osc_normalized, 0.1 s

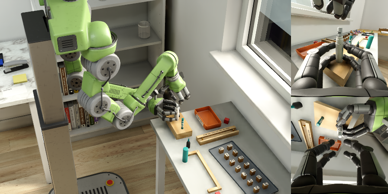R 473 -69 164, 32 11 -94, -33 95 0, 22, tips 18 -19 147, 18 18 147, -18 19 147, -18 -19 147. L 457 -68 67, 58 -82 0, -82 -58 0, 12, tips 19 14 145, 18 -14 146, -18 -14 146, -18 14 145. Base. Camera -183 -1490 1382, 25 75 -61, 95 -33 -1

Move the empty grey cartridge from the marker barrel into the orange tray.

[0.002, 0.001, -0.006, 0.000, 0.000, 0.000, 0.65, 0.000, 0.000, 0.000, 0.000, 0.000, 0.000, 0.000, 0.000, 0.000, 0.000, 0.000, 0.000, 0.000, 0.000, 0.000, 0.000, 0.000, 0.000, 0.99, 0.000, 0.000, 0.000, 0.000, 0.000, 0.000, 0.000, 0.000, 0.000, 0.000, 0.000, 0.000, 0.000, 0.000, 0.000]
